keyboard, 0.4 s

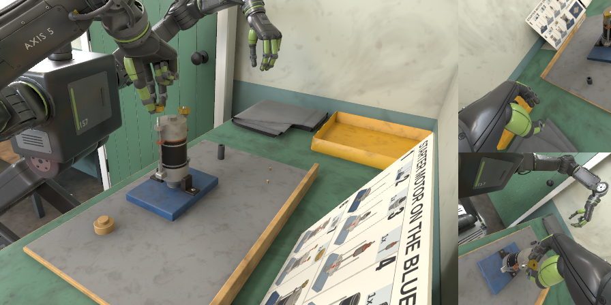R -129 193 563, 18 98 -2, 10 0 99, 17, tips 16 31 124, 23 60 124, 6 64 126, -10 43 56, -22 42 51. L 99 187 945, 0 100 0, -56 0 83, 33, tips 15 -23 125, 24 -70 125, 6 -71 125, -10 -40 66, -22 -39 59. Base. Camera 427, 2 46 89, 100 -5 0

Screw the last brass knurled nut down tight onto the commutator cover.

R> a1 f1 w1 x14 thumb -1 -4 1 index 0 1 1 middle 0 1 0 L> x1
